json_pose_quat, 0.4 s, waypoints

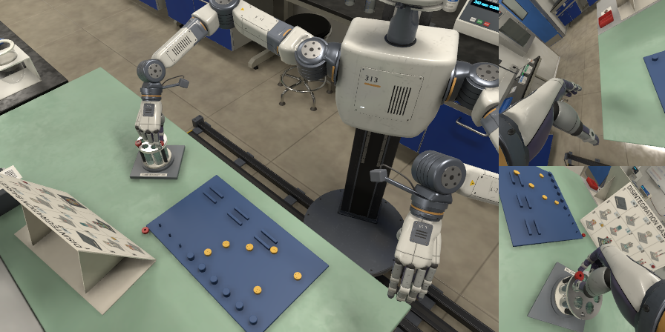R 348 -632 122, 1 0 -100, 97 25 1, 7, tips 12 31 124, 16 62 125, 7 45 70, -10 41 62, -22 41 56. L 608 112 230, 0 0 -100, -100 0 0, 96, tips 15 12 123, 21 -106 124, 4 -106 125, -13 -107 122, -28 -104 102. Base. Camera 1084 14 1008, -61 -28 -74, -37 93 -6
{"right": {"position": [0.348, -0.632, 0.122], "rotation": [0.005, 0.610, 0.792, 0.002], "gripper": 0.007, "thumb": [0.012, 0.031, 0.124], "index": [0.016, 0.062, 0.125], "middle": [0.007, 0.045, 0.070], "ring": [-0.010, 0.041, 0.062], "little": [-0.022, 0.041, 0.056]}, "left": {"position": [0.608, 0.112, 0.230], "rotation": [0.000, 0.707, -0.707, 0.000], "gripper": 0.096, "thumb": [0.015, 0.012, 0.123], "index": [0.021, -0.106, 0.124], "middle": [0.004, -0.106, 0.125], "ring": [-0.013, -0.107, 0.122], "little": [-0.028, -0.104, 0.102]}, "base": [0.000, 0.000, 0.000]}

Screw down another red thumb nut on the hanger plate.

{"right": {"position": [0.347, -0.632, 0.122], "rotation": [0.005, 0.611, 0.791, 0.002], "gripper": 0.012, "thumb": [0.016, 0.027, 0.124], "index": [0.015, 0.066, 0.125], "middle": [0.006, 0.045, 0.072], "ring": [-0.010, 0.041, 0.064]}}
